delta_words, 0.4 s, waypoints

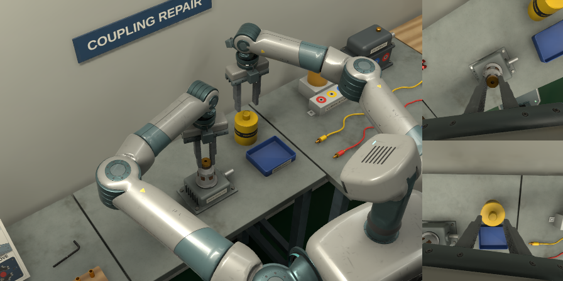R 78 1234 1332, 0 100 0, 89 0 46, 54. L -53 1247 1100, 0 100 0, 96 0 27, 29. Base. Camera 1394, -2 72 69, 100 3 0

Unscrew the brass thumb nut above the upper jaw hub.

R right 0 L up 1 away 1 ccw 56 close 29 B500500500
